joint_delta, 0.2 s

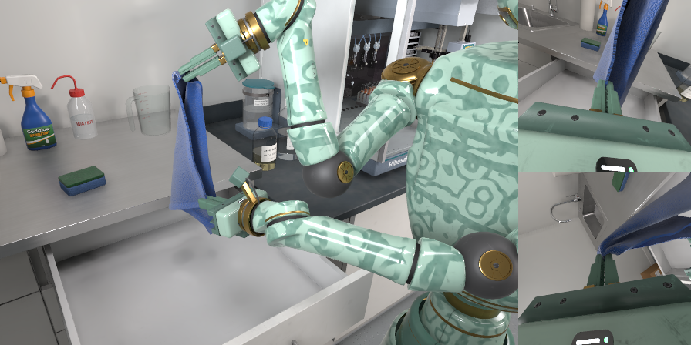R joints 73 -14 21 122 85 139 14, 527 -388 1242, 76 -43 -50, -41 28 -87, 4. L joints 64 -23 -61 45 -101 28 -56, 529 -333 993, 24 -95 -22, -97 -24 1, 3. Torso joints 312. Camera 812 252 1404, -51 -72 -47, -83 56 2

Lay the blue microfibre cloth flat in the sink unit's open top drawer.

R507504514489505502457496 L512526476543451499593497
